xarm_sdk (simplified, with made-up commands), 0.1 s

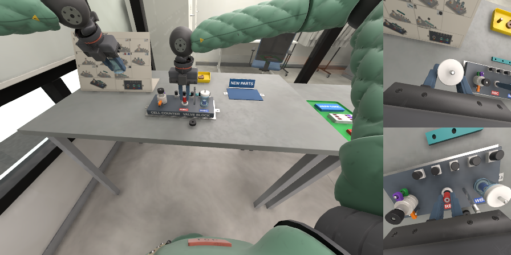R 651 -70 927, 0 0 -100, -25 -97 0, 16. L 727 190 1045, 49 -12 -86, -25 -97 0, 38. Camera 142 -13 1227, 71 -13 -69, -17 -99 0
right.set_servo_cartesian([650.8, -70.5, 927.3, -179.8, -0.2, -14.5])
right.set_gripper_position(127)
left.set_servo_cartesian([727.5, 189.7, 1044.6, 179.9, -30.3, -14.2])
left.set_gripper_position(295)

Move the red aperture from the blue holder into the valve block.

right.set_servo_cartesian([650.7, -70.4, 925.0, -179.9, -0.2, -14.5])
right.set_gripper_position(4)
left.set_servo_cartesian([727.4, 190.1, 1044.7, 179.9, -30.3, -14.2])
left.set_gripper_position(250)
